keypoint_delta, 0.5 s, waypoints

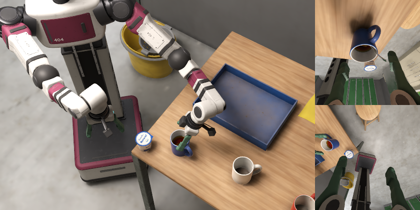R -279 1412 805, 0 100 0, -99 0 -14, 100. L -21 1630 895, -42 91 3, -6 0 -100, 100. Camera 1760, -6 84 54, 100 7 0

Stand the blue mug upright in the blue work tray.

R500500500 L498499493501500500501501500
